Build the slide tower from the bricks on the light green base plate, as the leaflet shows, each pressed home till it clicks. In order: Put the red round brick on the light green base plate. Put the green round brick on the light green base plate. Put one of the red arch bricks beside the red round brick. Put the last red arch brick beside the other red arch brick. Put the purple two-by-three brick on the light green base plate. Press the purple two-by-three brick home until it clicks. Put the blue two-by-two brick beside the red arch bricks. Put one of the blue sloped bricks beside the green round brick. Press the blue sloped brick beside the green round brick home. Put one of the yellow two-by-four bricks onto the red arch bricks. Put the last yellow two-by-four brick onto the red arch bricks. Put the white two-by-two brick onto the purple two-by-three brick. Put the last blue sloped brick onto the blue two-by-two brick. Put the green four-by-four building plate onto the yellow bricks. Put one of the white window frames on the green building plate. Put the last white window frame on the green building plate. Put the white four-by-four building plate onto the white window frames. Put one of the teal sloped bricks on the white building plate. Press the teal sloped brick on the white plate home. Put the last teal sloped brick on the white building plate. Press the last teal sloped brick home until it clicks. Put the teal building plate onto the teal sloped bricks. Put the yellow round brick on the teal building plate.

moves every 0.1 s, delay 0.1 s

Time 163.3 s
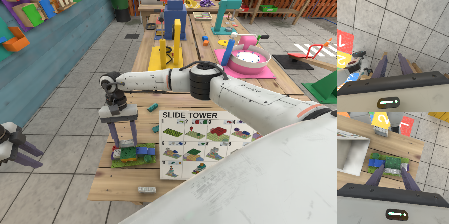C550 R456635314504592462401499488063e525558322 L370637298500600500454500589041e387572224 E471550

R501509499
R503515499
R504516499
hold
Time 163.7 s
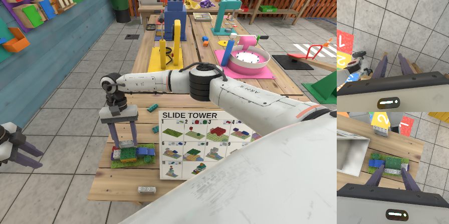C550 R455636314503592462401499488063e524559322 L370637298500600501454499589041e386572225 E471550

hold
hold
R502508500
R501502501500500499510
R501501501500500499507
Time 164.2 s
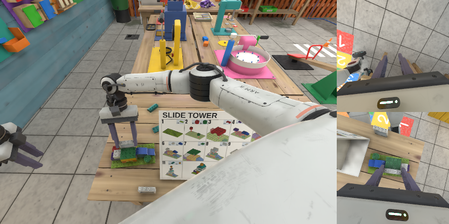C550 R455636314503592461401498488063e524559322 L370638298500600500454500589041e386572224 E471550

hold
hold
R500500500
hold
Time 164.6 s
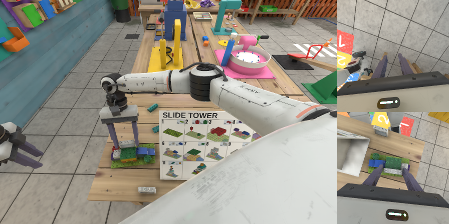C550 R456636314504592461401499488073e524559322 L370637298500600500454500589041e386572224 E471550

hold
hold
hold
hold
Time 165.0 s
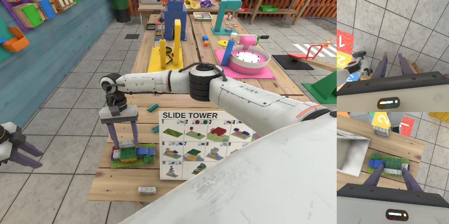C550 R456636314504592461401499488070e524559322 L370637298500600500454500589041e386572224 E471550

hold
R500486500 L514499497500502500488
R501473503 L530498494500504500500
R505470520504500500500 L543497490500505500500
R511474538508500501500 L551498488500506500500
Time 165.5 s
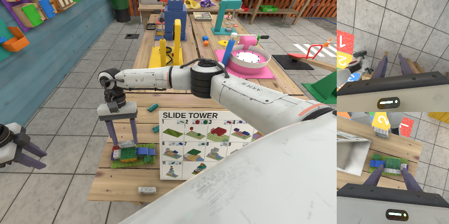C550 R456630314504592462401499488070e525556323 L377637296500600501457499590041e386574222 E471550

R519479549510500501500 L555498487499507499500
R527483550512500501500 L555497488499508499500
R536487544513500501500 L556497488499508499500
R543489537513500502500 L556498487499507499500
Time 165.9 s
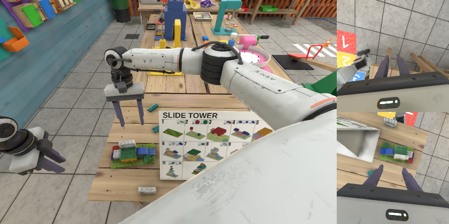C550 R464620333502597476401500488070e533548327 L400636291499600501466499594029e388579217 E471550

R546492527513500502500 L556498488500507500500e508508506
R545496518511500501500 L555498488500507500500e505502510
R538501510508500500500e541492500 L556498488500507499500e504497515
R530505505506500500500 L555498488499507499500e504493520
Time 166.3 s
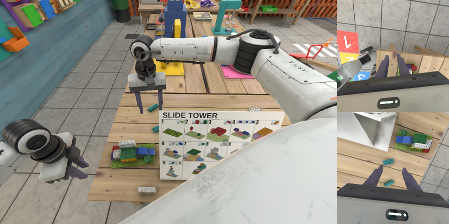C550 R483616346500600495401499488070e556543331 L424635286499600501477499597029e391582220 E471550

R516508501 L555499488499507499500e509495524
R505510500 L556500488499507499500e512495527
R500507500 L556501488500508499500e516496530
R500503500 L554501488500508499500e520497530
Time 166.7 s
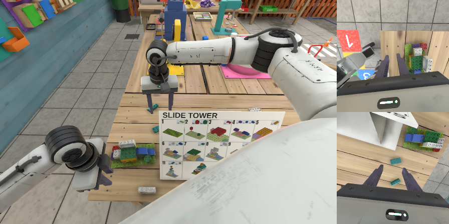C550 R491619347499600500401499488070e564543331 L449634280499600500487500599029e395580230 E471550

L551502488499507499500e525502527
L546504490500506499500e525501525
L537507491500504500500e520498521
L527509494500503500500e517500514
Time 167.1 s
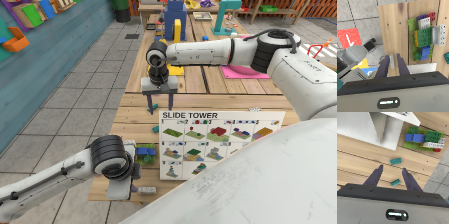C550 R491620347500600500401500488070e564543331 L472635275500600500498500600029e405579243 E471550

L515510497
L505511499
L500507500
hold
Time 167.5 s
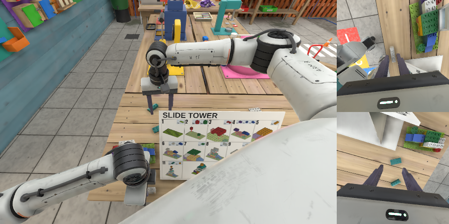C550 R491620347500600500401500488070e564543331 L479640274499600500501500600029e410580246 E471550

hold
hold
hold
L500507500
L501515500
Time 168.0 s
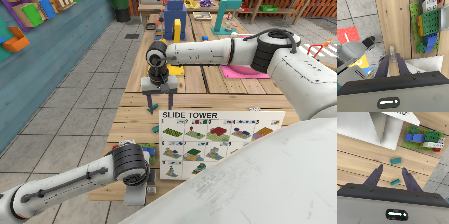C550 R491620347500600500401500488070e564543331 L479640274500600500501500600029e410581246 E471550

L501518500
L500517500
L500511500
hold
